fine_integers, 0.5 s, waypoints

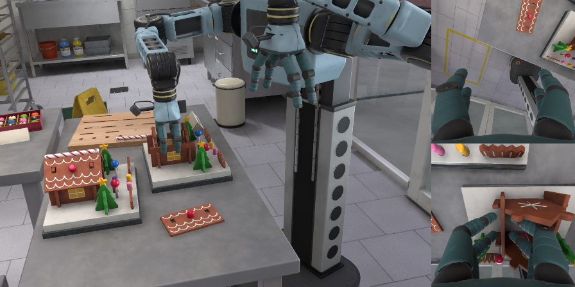R 452 -6 87, 0 0 -100, -34 -94 1, 20, tips 19 -18 131, 19 18 131, -19 18 131, -19 -18 131. L 358 328 300, 0 0 -100, 0 -100 0, 112, tips 19 66 131, 19 -66 131, -19 -66 131, -19 66 131. Base. Camera 916 945 563, -49 -77 -41, -83 56 -4
45195,-631,8694,30905,-5352,-25,1950,1865,-1802,13074,1857,1769,13126,-1857,1766,13109,-1857,-1789,13127,35809,32828,30030,31415,7,-5,11170,1857,6611,13104,1857,-6611,13102,-1857,-6611,13103,-1857,6614,13101,0,0,0

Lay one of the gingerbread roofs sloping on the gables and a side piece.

45192,-590,17399,30898,-5355,-30,2010,1866,-1795,13078,1857,1803,13124,-1857,1778,13104,-1857,-1844,13125,35802,32810,30040,31424,7,12,11170,1857,6611,13104,1857,-6611,13102,-1857,-6611,13103,-1857,6615,13101,4,15,0
